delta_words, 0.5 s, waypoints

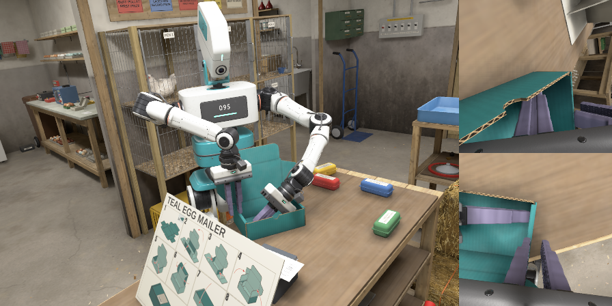R -39 573 998, 0 100 0, -95 0 -30, 20. L 4 642 971, -76 61 -25, -58 -79 -19, 0. Base. Camera 671, -4 34 94, 99 10 0

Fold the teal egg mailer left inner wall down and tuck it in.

R left 10 down 25 away 13 tipaway 0 L left 1 down 5 tipaway 0 open 1 B500500500
